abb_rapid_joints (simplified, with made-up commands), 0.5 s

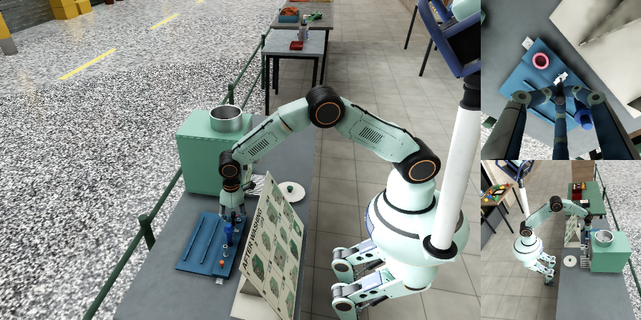R joints -14 42 79 -3 50 -89, 554 149 845, 0 1 -100, -26 97 1, 11, tips 0 -14 146, 11 6 146, -12 7 146. Torso joints 242. Base. Camera 302 924 1714, 21 -78 -59, -97 -24 -4
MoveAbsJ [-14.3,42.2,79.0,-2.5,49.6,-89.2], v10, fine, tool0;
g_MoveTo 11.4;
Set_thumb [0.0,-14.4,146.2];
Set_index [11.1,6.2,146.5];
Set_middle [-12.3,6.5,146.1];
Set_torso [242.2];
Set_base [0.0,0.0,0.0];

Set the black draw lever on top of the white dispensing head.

MoveAbsJ [-13.3,36.9,78.3,-2.5,56.7,-90.9], v150, fine, tool0;
g_MoveTo 0.0;
Set_thumb [0.0,-4.5,141.5];
Set_index [-1.6,-0.7,138.7];
Set_middle [0.7,-0.5,139.1];
